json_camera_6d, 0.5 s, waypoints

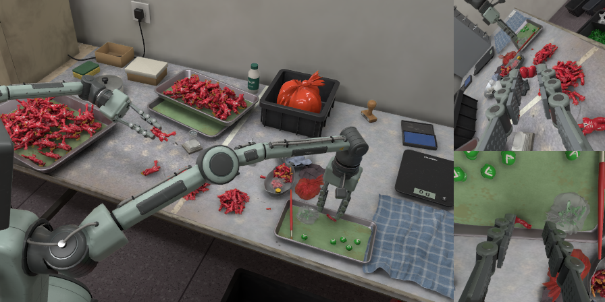R 285 159 1270, -8 74 67, -88 -37 30, 38. L -218 -63 1348, 83 53 -19, -56 80 -21, 20. Camera 979, 1 -77 -64
{"right": {"position": [0.285, 0.159, 1.270], "rotation": [-0.467, 0.565, -0.680, -0.881, -0.366, 0.301], "gripper": 0.038}, "left": {"position": [-0.218, -0.063, 1.348], "rotation": [-0.045, -0.280, -0.959, -0.558, 0.804, -0.208], "gripper": 0.020}}

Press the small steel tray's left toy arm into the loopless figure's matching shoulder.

{"right": {"position": [0.294, 0.163, 1.277], "rotation": [-0.457, 0.590, -0.666, -0.888, -0.342, 0.306], "gripper": 0.038}, "left": {"position": [-0.219, -0.063, 1.348], "rotation": [-0.047, -0.281, -0.959, -0.558, 0.803, -0.208], "gripper": 0.000}}
